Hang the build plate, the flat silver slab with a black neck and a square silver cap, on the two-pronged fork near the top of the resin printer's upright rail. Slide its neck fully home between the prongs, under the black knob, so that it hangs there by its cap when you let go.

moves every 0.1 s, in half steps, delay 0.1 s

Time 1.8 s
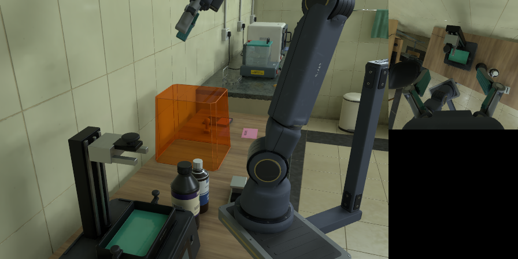C523 R491530458448581473498530595096e558511415

hold
Re492498493
Re480494486
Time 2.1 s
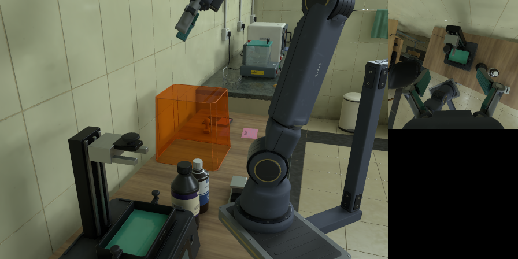C523 R491530458448582474498530595096e557510414

Re473494481
Re472494483
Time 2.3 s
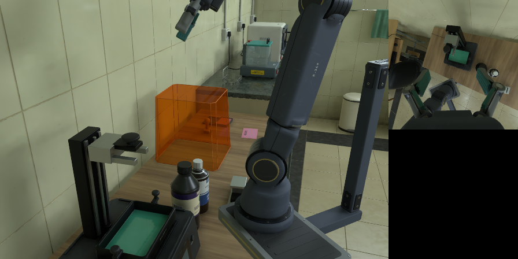C523 R491530458448581474498530596096e555510412

Re474496484
Re475496487
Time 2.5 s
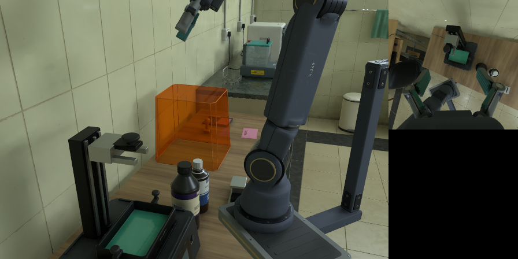C523 R491530458448581474498530596096e552509410

Re474496489
Re476498489
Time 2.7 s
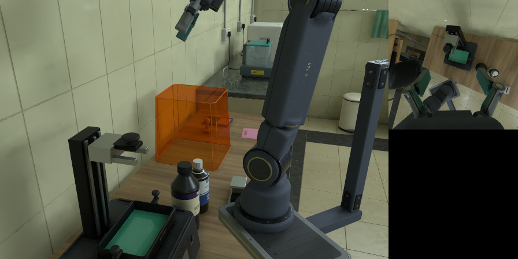C523 R491530458448581474498530595096e549509409

Re478498490
Re479498492
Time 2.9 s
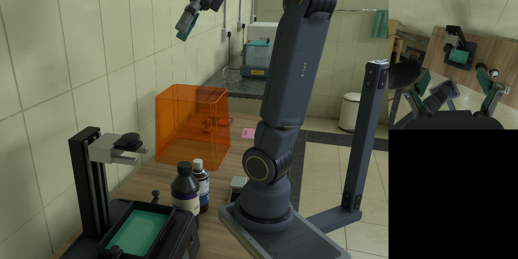C523 R491530458448582474498530596096e547509408

Re481498493
Re481498493
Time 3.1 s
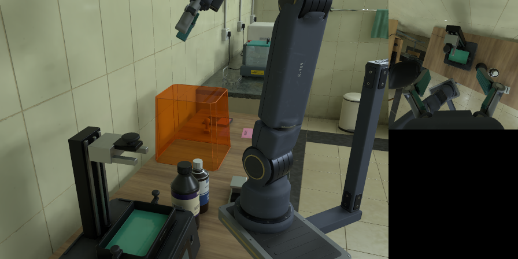C523 R491530458448581474498530596096e544508407

R505506504502496501500
R513516511506492502500
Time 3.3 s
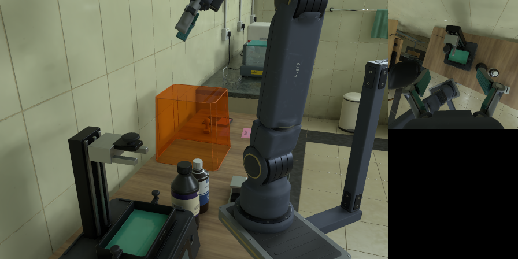C523 R492530458449582474497529596096e543508406

R522530521511486504500
R534542529518478504500
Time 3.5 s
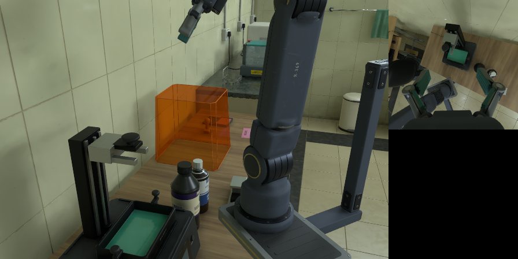C523 R494533460449582474491525596096e543508407

R545556540525470507500
R554566545529462508500
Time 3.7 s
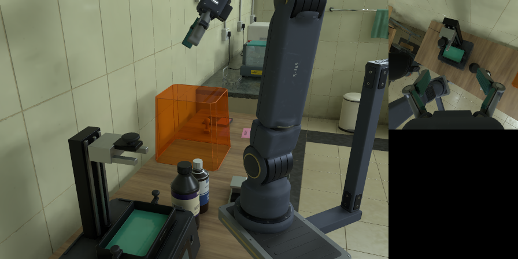C523 R499539465449583476480516597096e543508407

R557568548533458508500
R555568548536454507500
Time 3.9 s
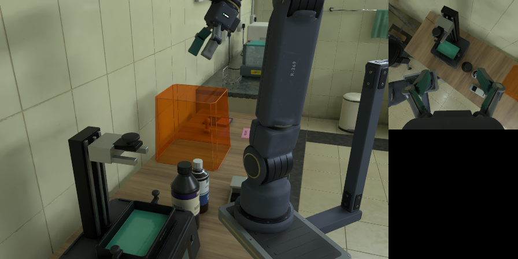C523 R505547470450583478464503593096e543508409

R553566547536454507500
R554564545537454505500
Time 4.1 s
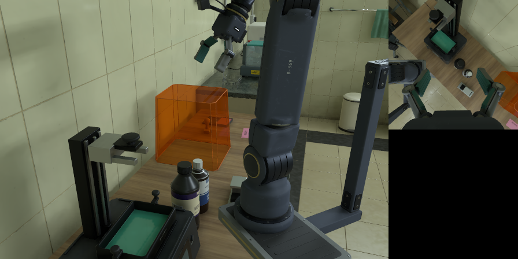C523 R511555476451585480448490585096e541508412

R550562544535452504500
R548562543535452504500
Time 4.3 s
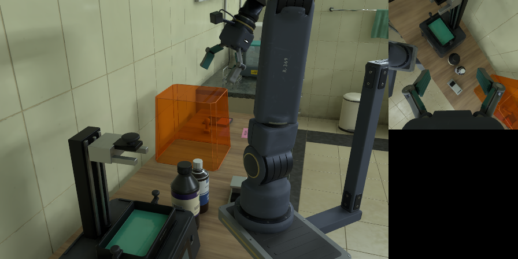C523 R516561480452586483434478572096e540508416

R548560543535452504500
R549558541535452502500
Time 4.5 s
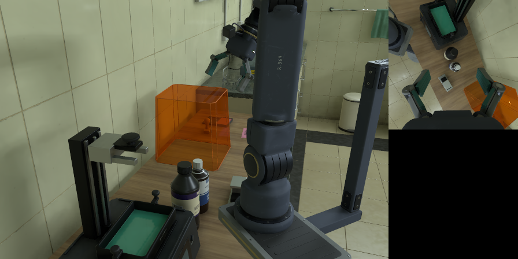C523 R522568485453587485423468556096e538508420

R547558541533452502500
R547560541533452502500
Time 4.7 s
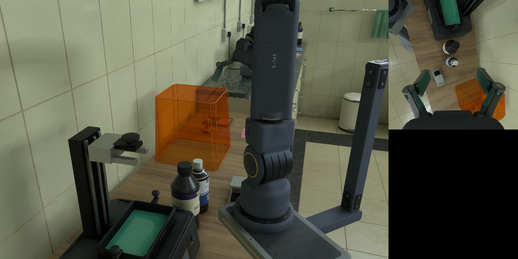C523 R527575490454588488415461536096e536509426

R545560540533452502500
R542560541533452502500
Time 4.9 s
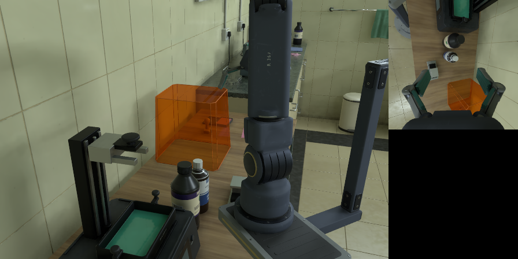C523 R532582494455589491411457515096e535510432

R541562539532452499500
R539564538533450497500
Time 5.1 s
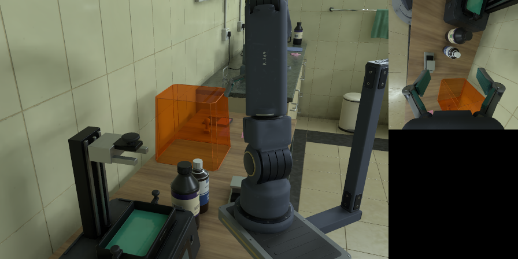C523 R537589499456590493410456493096e535511438

R539566538533450497500
R539568538531450496500
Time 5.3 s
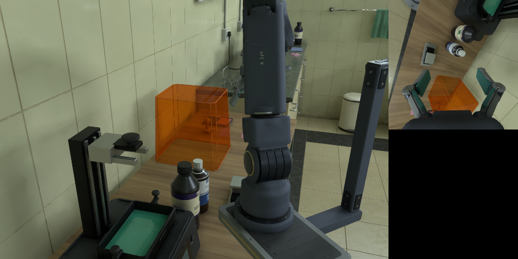C523 R541596503458591496414459470096e535513444

R536572536531450496500
R534576534531450496500
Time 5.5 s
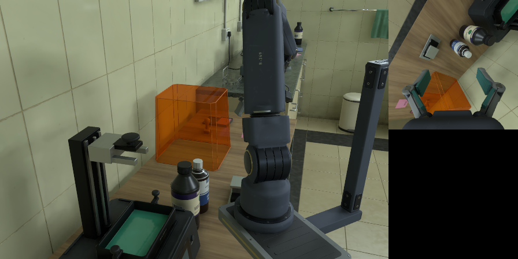C523 R545604507459591498421464450096e536516451

R533580533529450496500
R532584535530450494500
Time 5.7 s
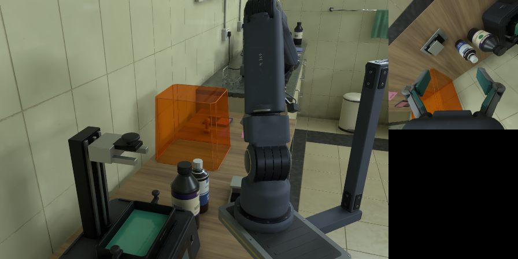C523 R549613511460592501432471432096e539520457

R527590531530450494500
R522594527530452494500
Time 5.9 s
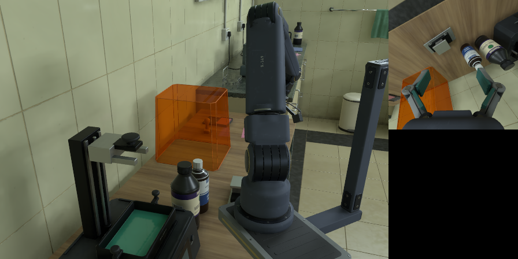C523 R552623514462592503447481418096e542524463

R516596525528454493500
R511596521524458492500
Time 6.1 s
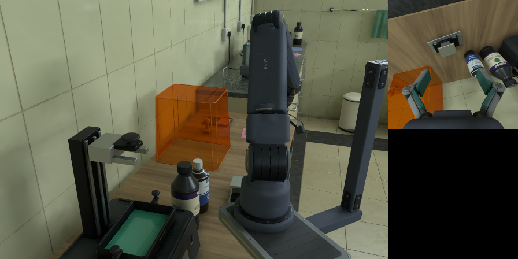C523 R554634517463593506462491408096e546529469

R505586517517470494500e522546540
R498572510511484498500e514540533
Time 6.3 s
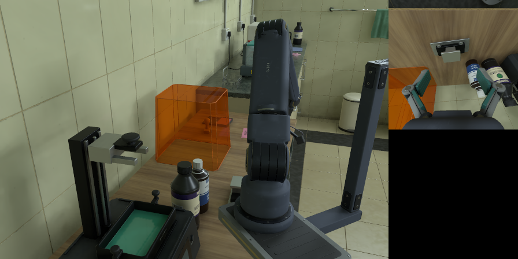C523 R555644519464593507474497404096e549535473

R496550505
R497532501
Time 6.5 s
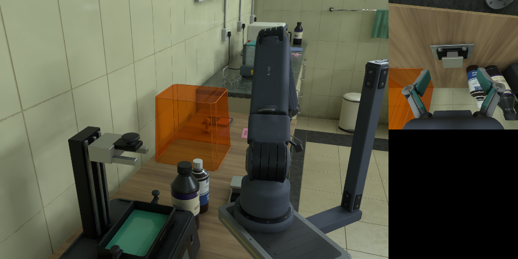C523 R554650519464593508476500403096e550538476

R497516501501500498500
hold
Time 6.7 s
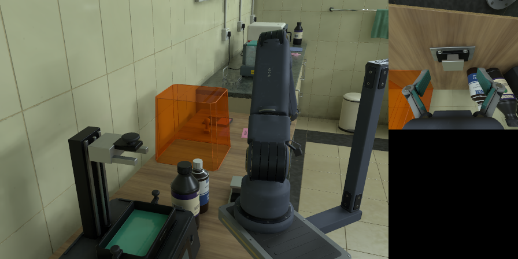C523 R554652519464593509476500403096e550540477

hold
hold
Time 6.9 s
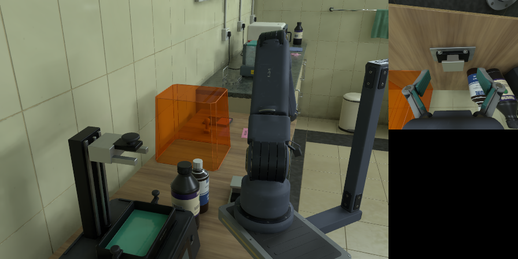C523 R554652519464593509476500403096e550539477

R493506502
R485514505
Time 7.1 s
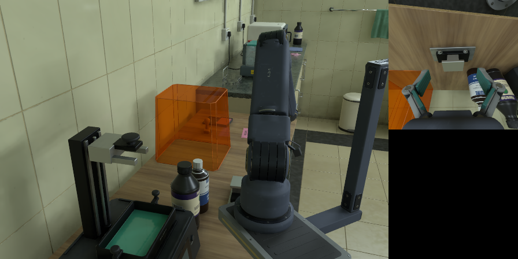C523 R554653520464593509476500403096e550540477

R474526507500502500500
R464536510499502497500
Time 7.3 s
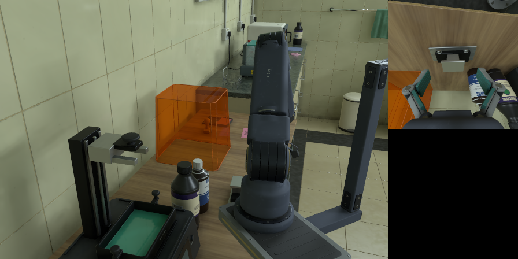C523 R551655520464593509476500403096e549541479

R458542510499502497500
R457540512
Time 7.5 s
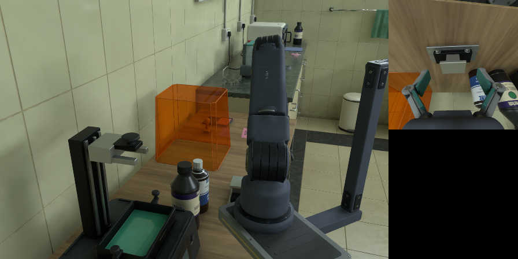C523 R546660522465593508475500403096e547544481

R464534510
R472526507
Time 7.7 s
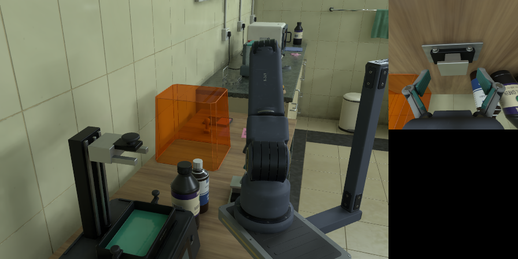C523 R542664523465593508475499403096e546547483

R483518505
R488512504
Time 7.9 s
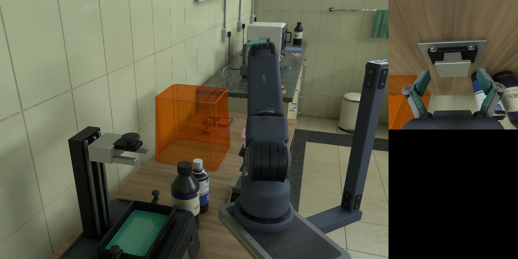C523 R540666523465593509475500403096e545548484

R493506502
hold
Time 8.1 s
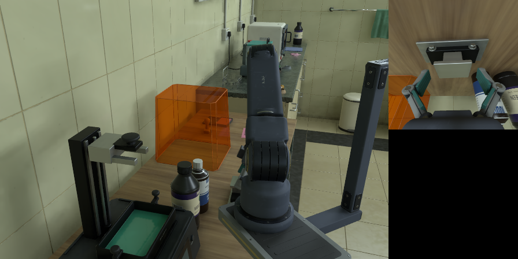C523 R539667523465593509475500403096e545549484

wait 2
R500500500500500500460
R500500500500500500460
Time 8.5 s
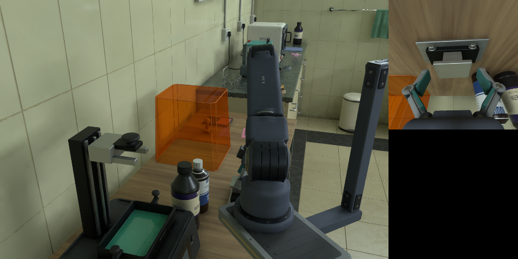C523 R539667523465593509475500403096e545549484

R500500500500500500460
hold
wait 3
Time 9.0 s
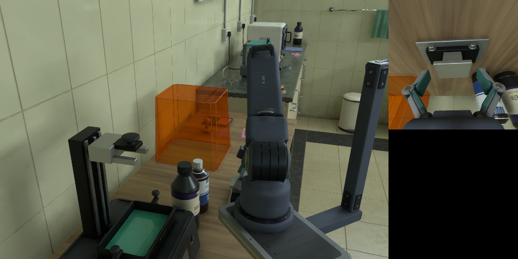C523 R539667523465593509475500403094e545549484

R500500500500500500460
R500500500500500500460
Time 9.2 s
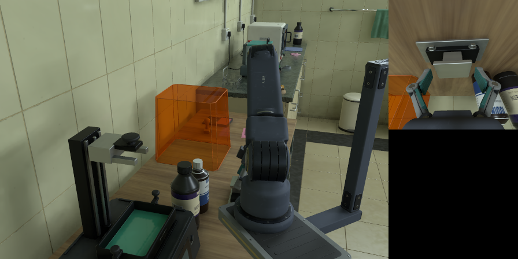C523 R539667523465593509475500403081e545549484

R500500500500500500460
R500500500500500500490
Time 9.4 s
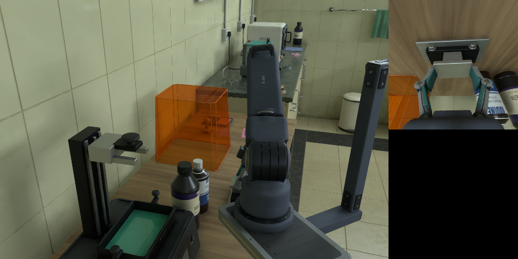C523 R539667523465593509475500403072e545549484

R500500500500500500490
R500494500500500500490
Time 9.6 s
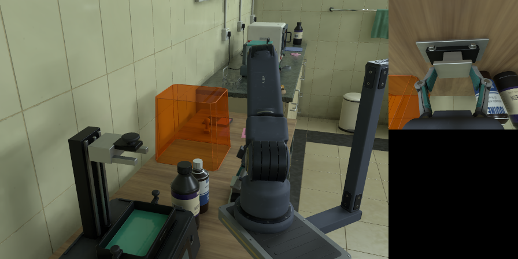C523 R539667523465593509475500403072e545549484

R500484500
R500466500
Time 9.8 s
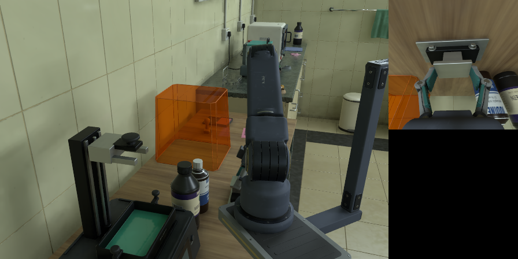C523 R539666523465593509475500403072e545548484

R498448499
R497424497
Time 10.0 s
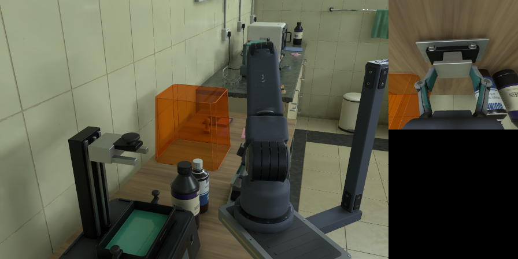C523 R539662523466593509475500403072e543544481

R496408494e471440457
R495400492500500500500
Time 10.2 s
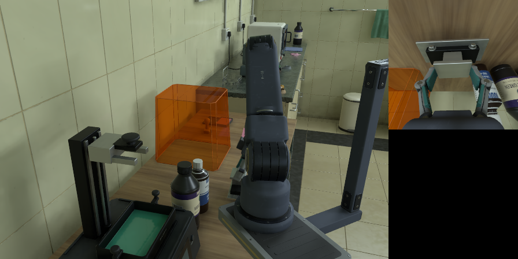C523 R539653523466594509475500403072e541537477

R490396486
R488394481
